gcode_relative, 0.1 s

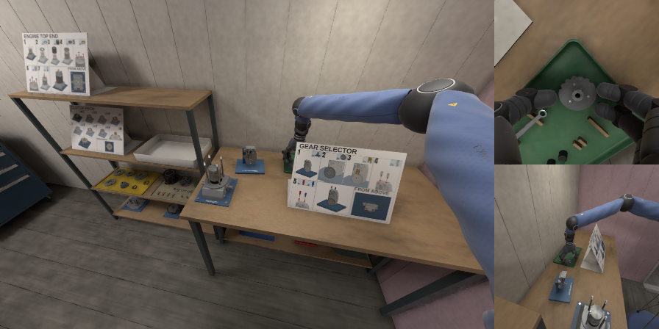R 958 -36 843, 0 1 -100, 68 73 0, 52, tips 0 -38 161, 15 36 163, -15 36 163. Base. Camera 142 20 1452, 76 21 -62, 27 -96 0

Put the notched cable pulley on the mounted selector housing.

G91 G1 X-0.2 Y-0.2 Z-2.3 A0.0 B0.0 C0.0 S51.7
